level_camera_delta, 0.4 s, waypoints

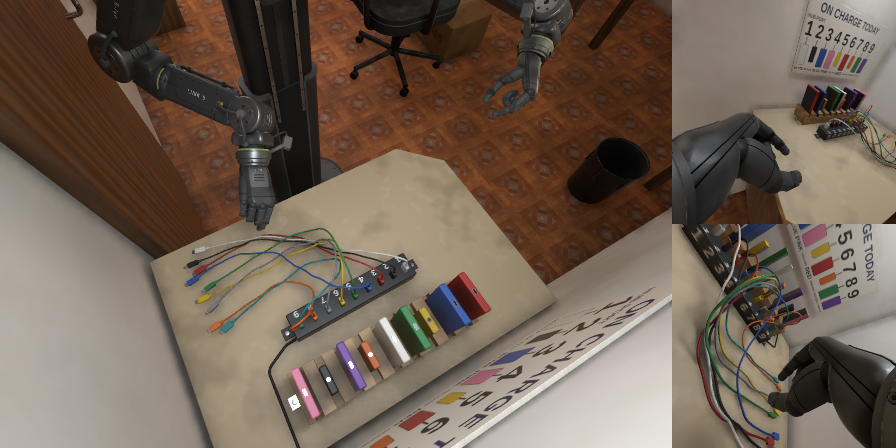R -153 658 316, -28 88 -39, 39 -26 -88, 9, tips 12 24 104, 13 54 105, 5 37 63, -9 34 56, -18 33 50. L 329 563 536, -74 62 -28, -41 -8 91, 14, tips 13 -20 105, 13 -57 106, 5 -36 62, -9 -33 55, -18 -33 50. Base. Camera 759, 1 90 43, 100 -1 0

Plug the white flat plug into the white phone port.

R373560477514518540501t500501500i500501500m500500500r500500500l500500500 L364510417492535506498t500499500i499500500m500500500r500499500l500500500 B500500500
